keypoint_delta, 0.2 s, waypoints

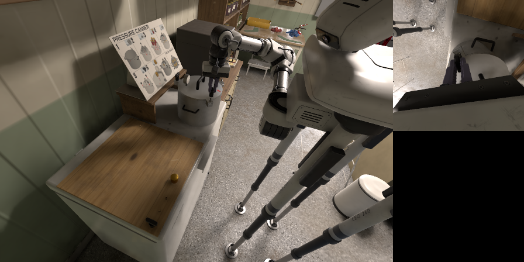R 111 425 719, 0 100 0, -100 0 -6, 11. Base. Camera 1528, 6 69 72, 100 -9 0

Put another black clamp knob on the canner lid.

R500508501488500500510500501
